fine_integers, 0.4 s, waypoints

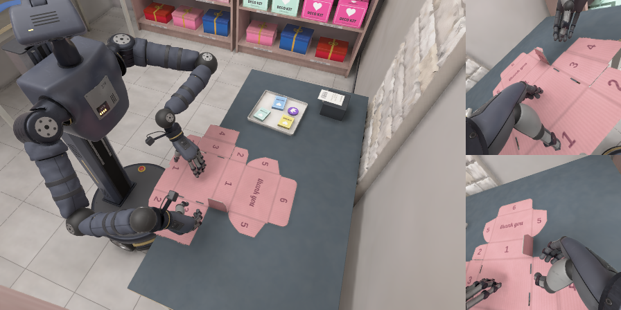R 547 -198 91, -20 77 -61, 87 -14 -47, 31, tips 15 26 123, 21 71 125, 4 73 125, -13 75 122, -28 77 109. L 433 -18 43, -4 -7 -100, -97 25 2, 96, tips 15 12 123, 21 -106 124, 5 -100 127, -13 -107 122, -28 -104 102. Base. Camera 834 -561 987, -21 57 -80, 93 36 1
54652,-19778,9084,-18609,-12637,-3692,3115,1539,2578,12299,2117,7115,12454,437,7273,12465,-1267,7518,12167,-2763,7690,10934,43299,-1821,4291,18749,-24304,487,9600,1512,1232,12298,2109,-10581,12418,548,-10026,12705,-1253,-10688,12155,-2814,-10439,10221,0,0,0

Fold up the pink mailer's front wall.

48517,-18933,8624,-17973,-16508,-6261,3946,1450,1965,12491,2118,7439,12551,438,7400,12580,-1269,7496,12163,-2756,7667,10935,45360,191,4429,13981,-27518,436,9600,1506,1197,12309,2108,-10566,12423,442,-10558,12550,-1253,-10688,12155,-2814,-10439,10221,-16,0,5
